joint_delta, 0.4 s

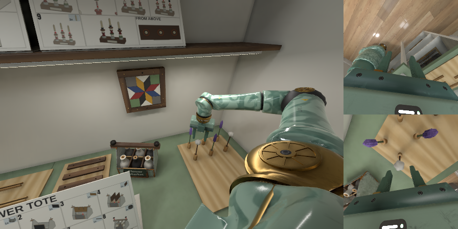R joints 62 93 -74 111 -120 88 -124, 332 -497 1002, 0 0 -100, -89 -45 0, 48. L joints 98 93 -106 98 -120 94 -109, 343 557 1014, 0 1 -100, 100 6 0, 48. Torso joints 408. Base. Head -45 34. Camera 106 -63 1464, 59 -59 -56, -71 -71 0

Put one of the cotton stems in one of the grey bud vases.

R499498499495500497498501 B500500500 E500500
